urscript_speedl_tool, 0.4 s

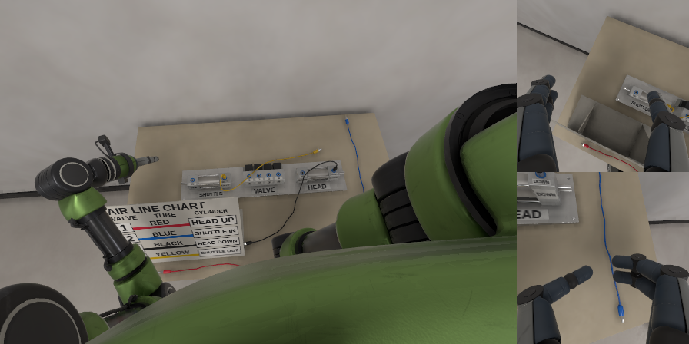R 407 859 211, 23 82 53, 96 -27 -1, 25, tips 0 -22 130, 12 20 131, -12 20 131. L -382 648 295, -27 87 40, 91 10 41, 126, tips 0 75 145, 12 -74 147, -12 -74 147. Base. Head -19 67. Camera 1822, 0 92 40, 100 0 0

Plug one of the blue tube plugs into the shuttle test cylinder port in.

speedl(in_tool([-0.179, 0.056, 0.033, 0.07, -0.67, -0.05]), a=5) # right
rq_move(205) # right
set_thumb([0.000, 0.000, 0.000]) # right
set_index([0.000, 0.000, 0.000]) # right
set_middle([0.000, 0.000, 0.000]) # right
speedl(in_tool([0.000, 0.000, 0.000, 0.00, 0.00, 0.00]), a=5) # left
rq_move(0) # left
set_thumb([0.000, 0.000, 0.000]) # left
set_index([0.000, 0.000, 0.000]) # left
set_middle([0.000, 0.000, 0.000]) # left
set_base([0.000, 0.000, 0.000])
set_head([0.00, 0.00])
